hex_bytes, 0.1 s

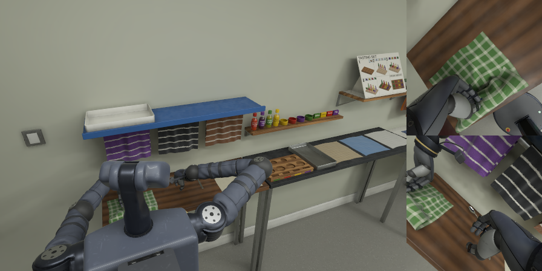R -136 844 1067, -10 98 18, -50 -21 84, 24, tips 15 27 124, 21 66 125, 4 66 125, -13 67 122, -27 69 109. L -387 917 1000, 25 72 -65, 25 -70 -67, 0, tips 15 -38 124, 21 -52 125, 4 -52 125, -12 -61 122, -28 -50 110. Base. Camera 1816, 0 45 89, 100 1 0

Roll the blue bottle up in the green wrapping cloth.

800800800800800800BF98008008008008008008008008008008008008008008008038037F47F57FE802FE98027EC8037FF8177F880081C8038008137FD800800800800800800
